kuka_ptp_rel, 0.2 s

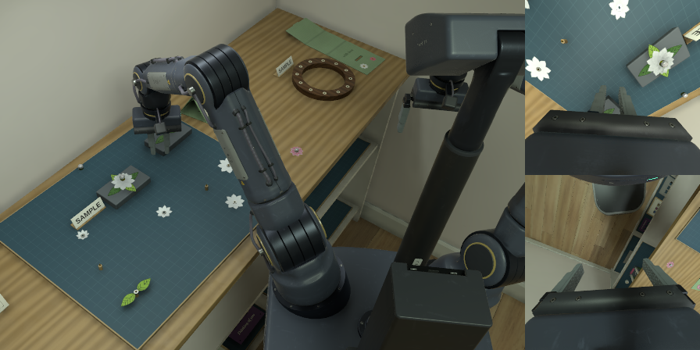R joints -27 13 7 99 -18 80 39, 367 -89 1110, 0 0 -100, 0 100 0, 110. L joints 27 24 -19 87 -8 57 -26, 387 533 943, 1 0 -100, -24 97 0, 22. Torso joints 514. Base. Camera -599 264 1930, 69 1 -73, 8 -99 6

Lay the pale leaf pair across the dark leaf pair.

L: PTP_REL {A1 -0.61, A2 -4.58, A3 -3.99, A4 6.88, A5 0.39, A6 -2.80, A7 11.56}
